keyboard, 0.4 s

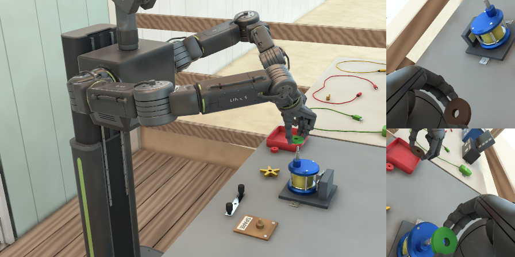R 253 543 1163, 0 100 -1, 73 1 68, 33, tips 12 16 104, 20 62 105, 5 61 105, -9 35 48, -18 35 44. L 290 598 1410, 0 100 -1, -65 1 76, 32, tips 13 -16 105, 20 -61 105, 5 -61 105, -8 -35 47, -18 -35 43. Base. Camera 720, -1 40 92, 100 3 0

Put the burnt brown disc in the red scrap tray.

R> d3 f10 w4 x15 L> d6 f39 w61 x15
